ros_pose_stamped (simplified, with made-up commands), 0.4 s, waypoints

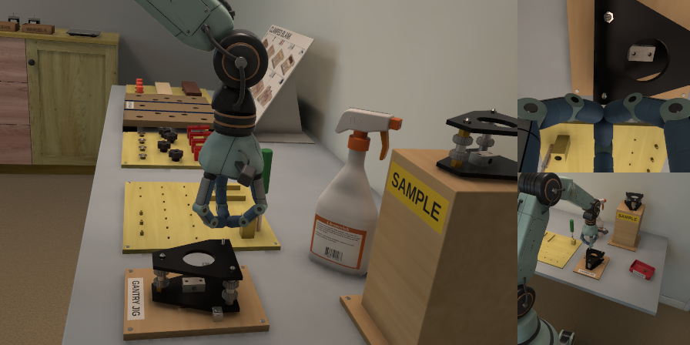R 469 -165 98, -1 0 -100, -79 62 0, 2, tips 0 -9 132, 8 4 132, -8 4 132. Base. Camera 204 -803 440, 41 84 -34, 91 -40 10
pose: {position: {x: 0.4687, y: -0.1646, z: 0.0977}, orientation: {x: 0.438, y: -0.899, z: 0.000, w: 0.004}}
gripper: {position: 0.0022}
thumb: {thumb_x: 0.0000, thumb_y: -0.0092, thumb_z: 0.1322}
index: {index_x: 0.0079, index_y: 0.0044, index_z: 0.1320}
middle: {middle_x: -0.0080, middle_y: 0.0043, middle_z: 0.1320}
base: {forward: 0.0000, left: 0.0000, turn_left: 0.000}

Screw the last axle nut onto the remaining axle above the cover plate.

pose: {position: {x: 0.4683, y: -0.1652, z: 0.0788}, orientation: {x: 0.480, y: -0.877, z: 0.000, w: 0.001}}
gripper: {position: 0.0001}
thumb: {thumb_x: 0.0000, thumb_y: -0.0059, thumb_z: 0.1299}
index: {index_x: 0.0029, index_y: 0.0014, index_z: 0.1281}
middle: {middle_x: -0.0030, middle_y: 0.0018, middle_z: 0.1280}
base: {forward: 0.0001, left: 0.0002, turn_left: 0.000}
